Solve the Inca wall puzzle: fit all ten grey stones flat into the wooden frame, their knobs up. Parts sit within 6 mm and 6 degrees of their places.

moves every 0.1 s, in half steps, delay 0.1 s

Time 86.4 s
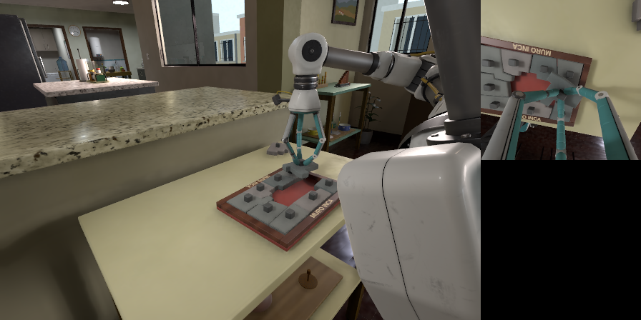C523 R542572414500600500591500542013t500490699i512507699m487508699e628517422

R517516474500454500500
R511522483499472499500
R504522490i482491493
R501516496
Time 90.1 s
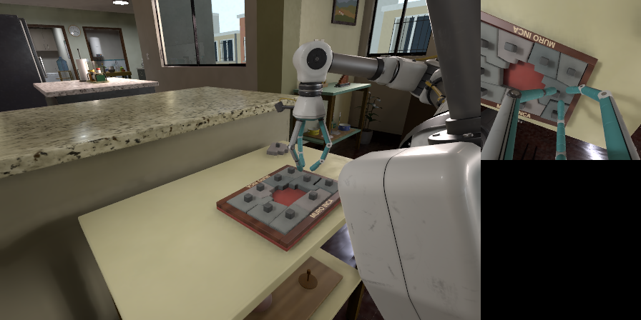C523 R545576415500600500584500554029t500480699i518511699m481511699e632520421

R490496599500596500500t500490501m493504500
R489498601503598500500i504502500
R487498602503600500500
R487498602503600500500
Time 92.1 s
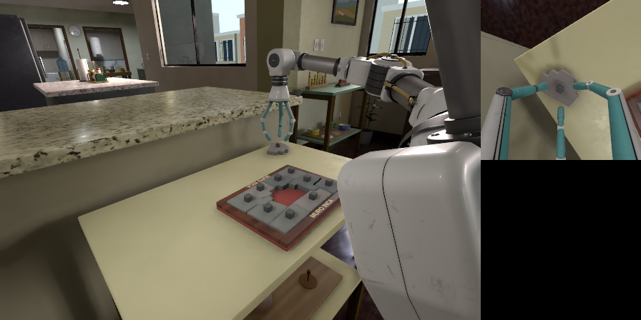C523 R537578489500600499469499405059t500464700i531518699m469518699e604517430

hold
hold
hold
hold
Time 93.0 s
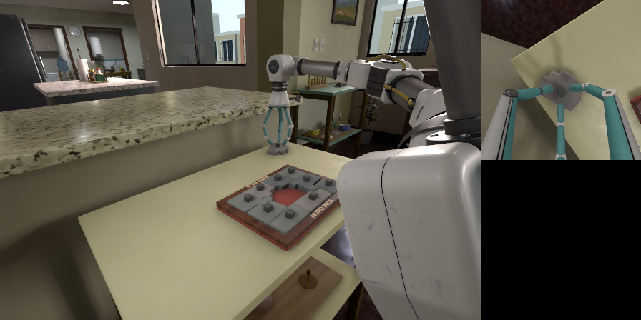C523 R537583489500600500469500405036t500477700i522513699m478512699e604518430

R500510497t500512500i490494500m510494500
Rt500506500i491495500m509495500
Rt500500499i496498500m500501500
Rt500506498i495497498m506497498
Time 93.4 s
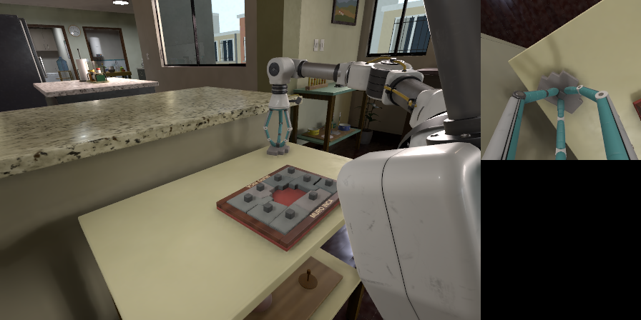C523 R537585489500600500469500405016t500488700i513507700m487508700e605519430

Rt500512496i488494495m512493495
Rt500516494i483491492m518489492
Rt500514495
Rt500508497i489494495m512493495
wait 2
R500488497
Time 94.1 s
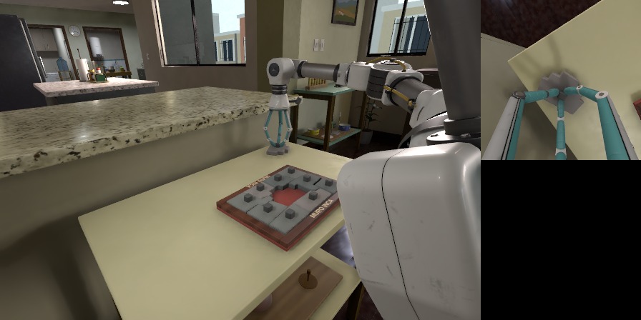C523 R537586489500600500469500405013t500490699i512507699m487507699e605520430

R500480497
R500464494
R498450490500496500500t500510497i486493495m514492495
R498440476500486500500t500511496i485492494m516491493
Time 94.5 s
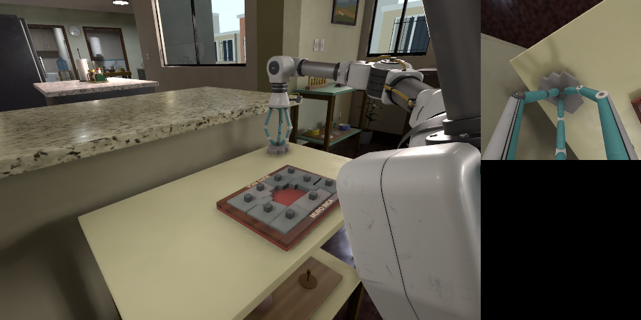C523 R538583489500600500469500405013t500490699i512507699m487507699e605519430

R495440459500470500500t500512496i483491493m518490493
R493448432500450500500
R493458410500430500500
R491474391500416500500
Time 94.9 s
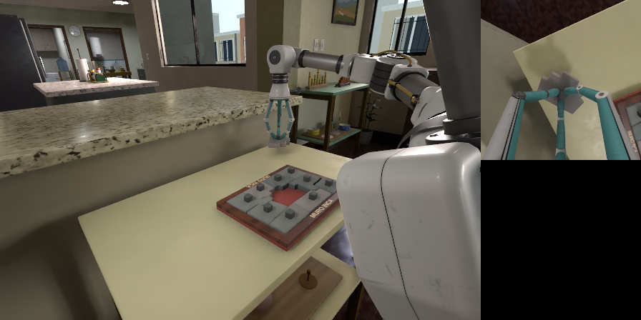C523 R537574483500600500486500401012t500490699i512507699m488507699e607516429

R491484383500408500500e548502488
R491492377500404500500e539504491
R490494376500402500500e538502490
R488496374497402500500
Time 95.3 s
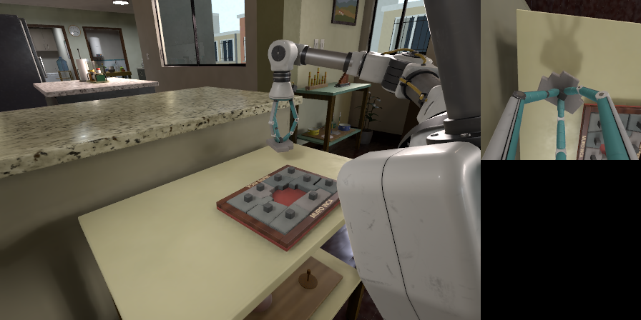C523 R535572464500600501536501407012t500490699i512507699m488507699e614515427

R490496376497402500500
R490496376497402500500
R491496374499404499500
R490496376499404499500
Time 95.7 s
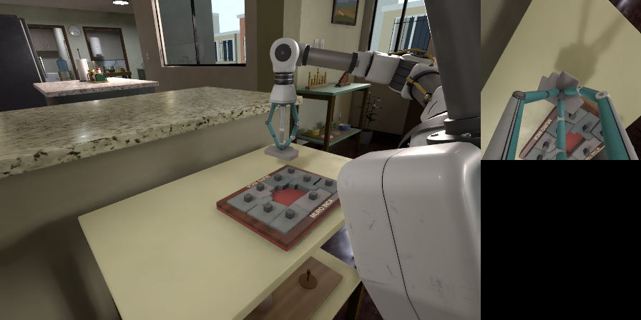C523 R534572445500600500580500440012t500490699i512507699m488507699e619516426

R490496376499404499500e503502500
R490496376497402500500e499502501
R490496376499402501500e493498502
R488496374499402501500e485500504
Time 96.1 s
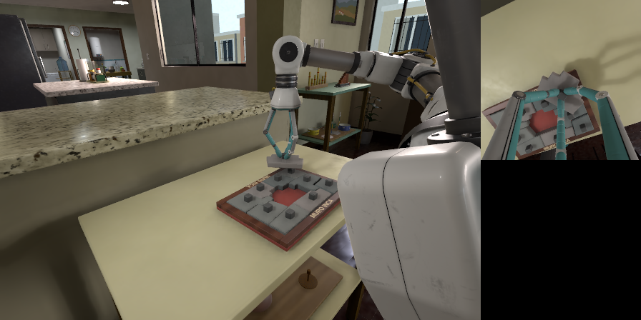C523 R532572425500600500599500490012t500490699i512507699m488507699e619516425

R490498376500404500500e477496506
R490498379499406499500e472496509
R491498386499412499500
R492504405499424499500
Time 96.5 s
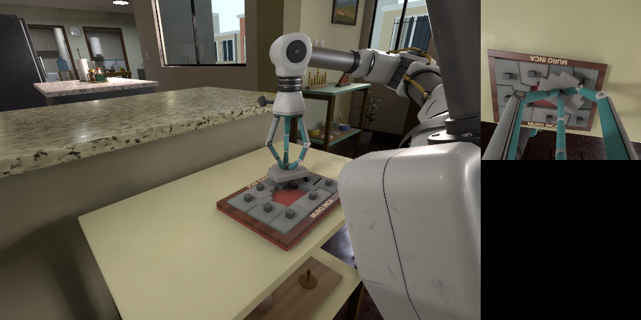C523 R530573405500600501591500542012t500490699i512507699m488507699e616515426

R495512425499442499500
R496520452500464500500t500511496i482492493m518490492
R498524473499480501500
R498518487
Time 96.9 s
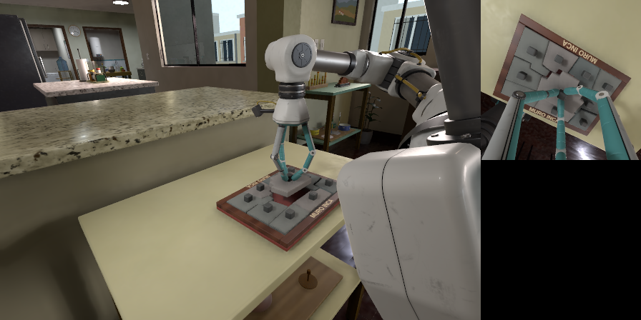C523 R529575394500600501573499568012t500490699i512507699m488507699e610515428

R500512494
R500504497
hold
hold
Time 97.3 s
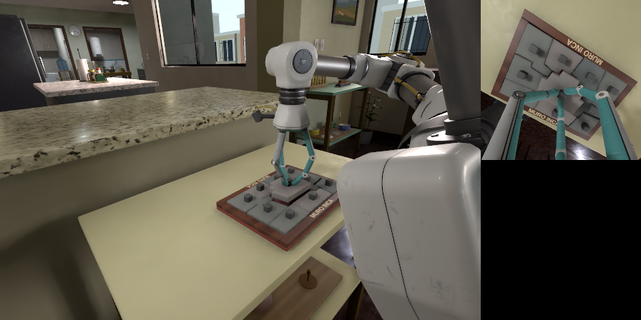C523 R529578393500600500571500570012t500490699i512507699m488507699e610516428

hold
R500498497
R500500497
R500504497
R500510497501500499500
R500514497
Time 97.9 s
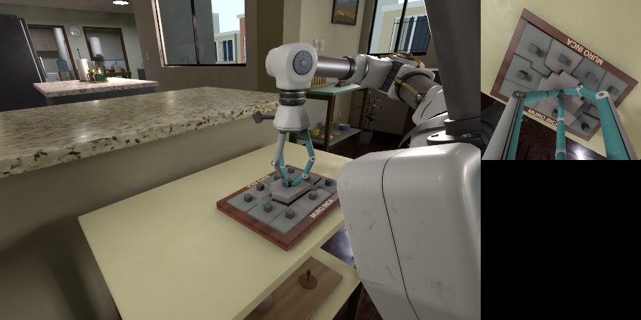C523 R529578393500600500571500570012t500490699i512507699m488507699e610517428

R499516496
R499514496
R500512497
R500510497t500510497m519491492
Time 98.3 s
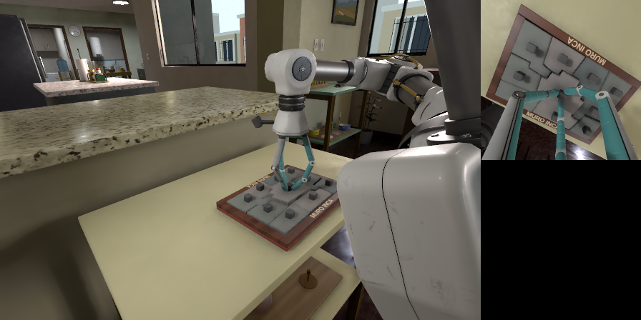C523 R529581393500600500571500570012t500490699i512507699m488507699e609518429

R500508497
R500504497
R499502499
R499500499
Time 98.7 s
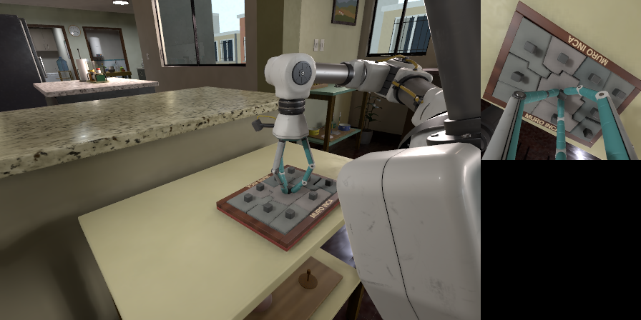C523 R529583393500600500571500570012t500490699i512507699m488507699e610519429

hold
R500498497
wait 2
Rt500505499i490496497m510495497
R500494497t500501500i499500500m500500501
R500482497t500499500i501500500m499501500e506492497
R500468497t500498500i501501500m499501500e507484496
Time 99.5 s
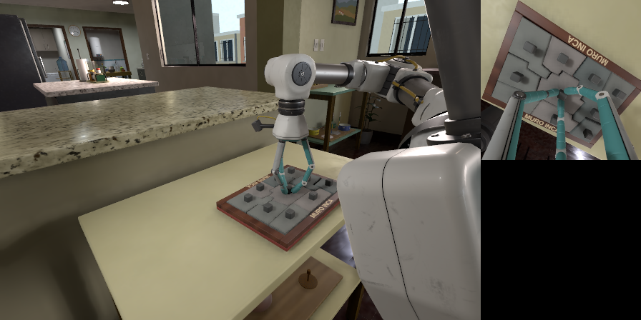C523 R529583393500600500571500570014t500490699i513507699m487508700e610519429

R500450497t500498499i501501499m499501499
R500436497t500498499i502502499m498501499
R500426497t500490500i507504500m493504500
R499420499t500484501i512507501m488506501
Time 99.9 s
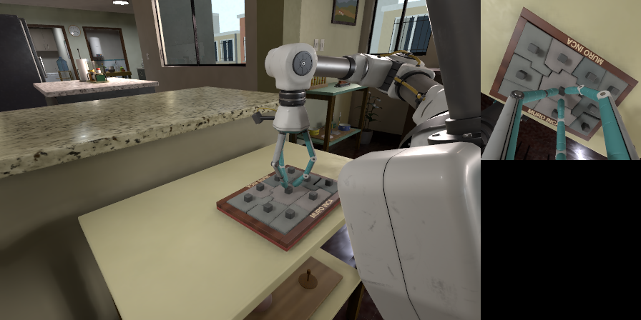C523 R529577393500600500571500570019t500487699i515509699m485509699e610515428

R500418497t500481501i515509501m485508501
R499418496t500486500i512507500m489506500
R499424496i506503500e498470493
R500432497e500470492
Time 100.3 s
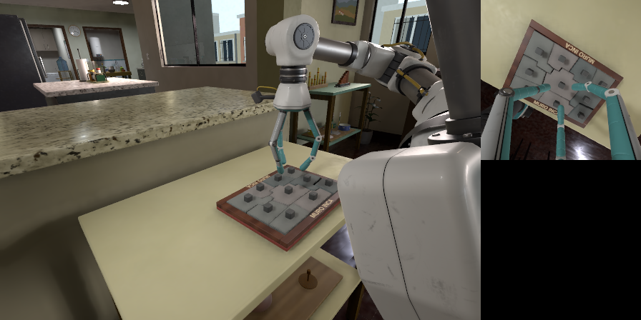C523 R529565393500600500571500570056t500466700i530518699m470517700e609511427

R500448497
R500462497
hold
R499488499
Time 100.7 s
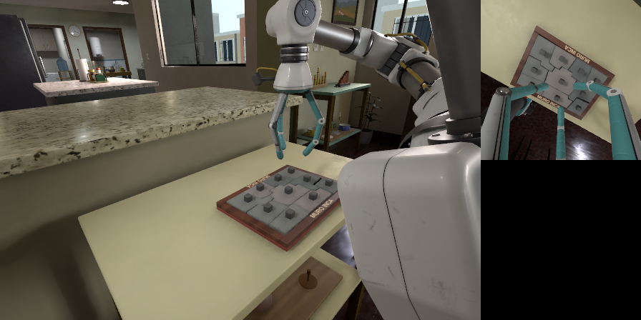C523 R529555393500600500571500570061t500463699i532518699m468518700e608506426

R500494497
hold
hold
hold
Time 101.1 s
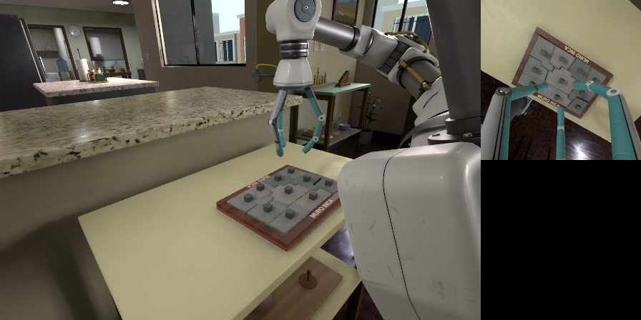C523 R529554393500600500571500570061t500463699i532518699m468518700e608505426

hold
hold
hold
hold
